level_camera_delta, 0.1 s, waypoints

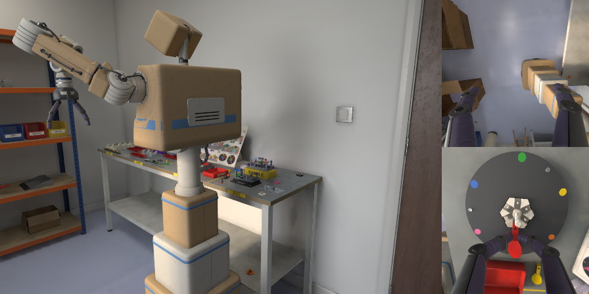R -121 450 1814, 0 100 0, 67 0 74, 5, tips 0 -11 145, 0 10 146. L -623 122 1166, 0 100 0, 70 0 71, 126, tips 0 75 146, 0 -74 147. Base. Camera 501, 0 19 98, 100 1 0

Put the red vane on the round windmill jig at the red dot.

R500504502500500500495t500509495i500486493 L500500501500500500500 B500500500
